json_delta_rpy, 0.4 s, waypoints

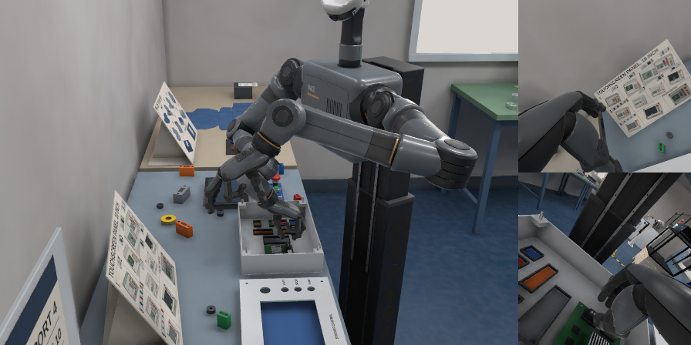R 228 -12 71, -4 4 -100, -92 40 6, 18, tips 17 29 123, 25 64 124, 6 64 125, -13 40 66. L 540 266 385, -1 0 -100, -97 25 1, 96, tips 17 13 122, 29 -106 123, 6 -107 125, -13 -40 67. Base. Camera 1006 1215 928, -44 -80 -41, -88 48 1

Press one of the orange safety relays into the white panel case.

{"right": {"position": {"x": 0.2, "y": -0.4, "z": -0.2}, "thumb": {"thumb_x": 0.1, "thumb_y": 0.1, "thumb_z": 0.0}, "index": {"index_x": -0.3, "index_y": 0.1, "index_z": 0.0}, "middle": {"middle_x": 0.0, "middle_y": 0.1, "middle_z": 0.0}, "ring": {"ring_x": -0.2, "ring_y": 0.1, "ring_z": -0.8}}, "left": {"position": {"x": 0.6, "y": -1.7, "z": -0.3}, "thumb": {"thumb_x": -0.1, "thumb_y": -0.4, "thumb_z": 0.1}, "middle": {"middle_x": 0.0, "middle_y": 0.1, "middle_z": 0.0}, "ring": {"ring_x": 0.2, "ring_y": 0.0, "ring_z": -0.1}}, "base": {"forward": 0.2, "left": 0.0, "turn_left": -8.5}}
